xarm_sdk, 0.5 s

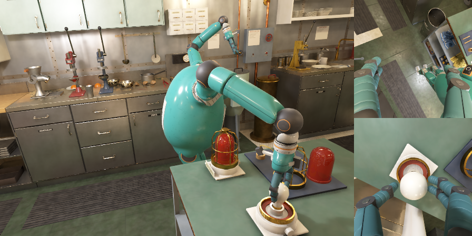R 180 -735 129, 0 1 -100, 64 76 1, 62, tips 0 -40 145, 12 39 146, -12 39 146. L 309 423 438, 34 -28 -90, -29 -94 18, 126, tips 0 75 145, 12 -74 147, -12 -74 147. Base. Camera -107 -1308 617, -2 93 -37, 100 0 -6
right.set_servo_cartesian([180.2, -734.8, 129.2, 179.5, -0.5, 139.9])
right.set_gripper_position(417)
right.move_thumb(0.0, -40.2, 145.4)
right.move_index(11.5, 38.7, 146.3)
right.move_middle(-11.5, 38.7, 146.2)
left.set_servo_cartesian([309.3, 423.4, 438.1, 168.6, -23.5, -12.4])
left.set_gripper_position(850)
left.move_thumb(0.0, 75.1, 145.4)
left.move_index(11.5, -74.1, 146.5)
left.move_middle(-11.5, -74.1, 146.5)
base.move(0.0, 0.0, 0.0)

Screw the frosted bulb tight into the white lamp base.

right.set_servo_cartesian([182.4, -735.1, 129.3, 179.4, 0.0, 202.3])
right.set_gripper_position(418)
right.move_thumb(0.0, -39.7, 145.5)
right.move_index(11.5, 38.3, 146.3)
right.move_middle(-11.5, 38.3, 146.2)
left.set_servo_cartesian([309.7, 423.4, 437.8, 168.6, -23.5, -12.4])
base.move(-0.1, 0.0, 0.0)
